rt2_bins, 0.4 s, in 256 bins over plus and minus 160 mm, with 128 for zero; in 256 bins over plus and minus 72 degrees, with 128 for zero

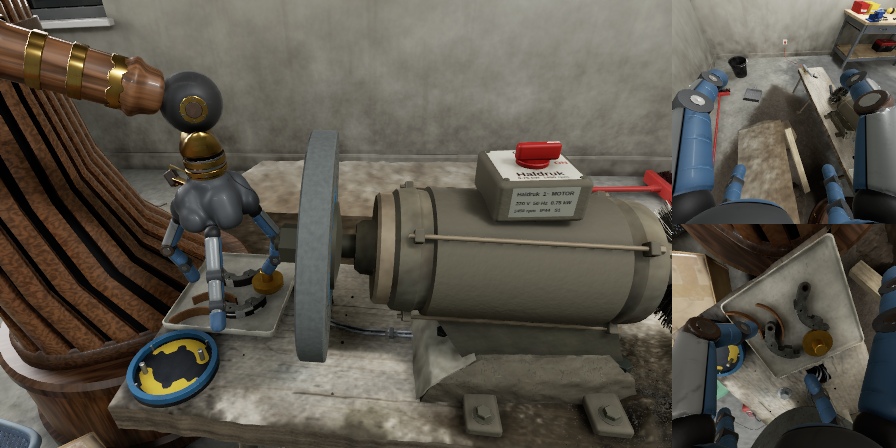R 244 -335 84, 0 0 -100, 98 -19 0, 104, tips 0 -62 179, 146 0 157, 0 61 179, -144 0 160. L 642 195 725, 66 -56 -50, -13 -74 66, 195, tips 0 110 179, 110 0 179, 0 -110 179, -110 0 179. Base. Camera 268 -933 511, 23 82 -52, 95 -30 -5

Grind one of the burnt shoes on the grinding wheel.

0 128 128 124 128 128 127 120 128 128 128 128 128 128 128 128 128 128 128 128 128 128 128 128 128 128 0 128 128 128 128 128 128 128 128 128 128 128 128 128 128 128
